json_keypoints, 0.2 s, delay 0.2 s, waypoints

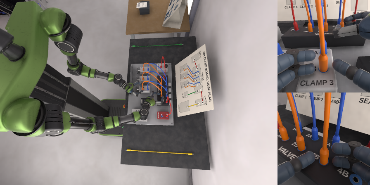R 601 83 893, 81 53 -25, 57 -81 13, 24, tips 0 -21 129, 12 20 130, -12 20 131. L 442 141 888, 98 1 -20, -2 -99 -13, 25, tips 0 22 130, 12 -20 131, -12 -20 130. Base. Camera 553 -288 2014, -12 33 -94, 99 5 -11
{"right": {"points": [504.2, 19.3, 923.2, 588.4, 101.0, 889.7, 613.9, 65.2, 895.6], "thumb": [0.0, -21.4, 129.4], "index": [11.5, 20.2, 130.2], "middle": [-11.5, 20.1, 130.6]}, "left": {"points": [324.6, 139.5, 912.6, 441.7, 118.5, 885.3, 442.5, 162.9, 891.0], "thumb": [0.0, 21.6, 129.7], "index": [11.5, -20.3, 130.6], "middle": [-11.5, -20.1, 130.5]}, "base": [0.0, 0.0, 0.000]}

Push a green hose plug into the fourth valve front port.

{"right": {"points": [432.9, -11.8, 948.4, 521.2, 68.7, 923.3, 544.3, 30.7, 922.0], "thumb": [0.0, -21.6, 130.1], "index": [11.5, 20.8, 130.1], "middle": [-11.5, 20.3, 131.1]}, "left": {"points": [275.3, 125.7, 927.5, 390.0, 89.2, 907.9, 397.3, 127.3, 928.5], "index": [11.5, -20.8, 130.4], "middle": [-11.5, -20.1, 130.7]}, "base": [0.0, -0.8, 0.000]}
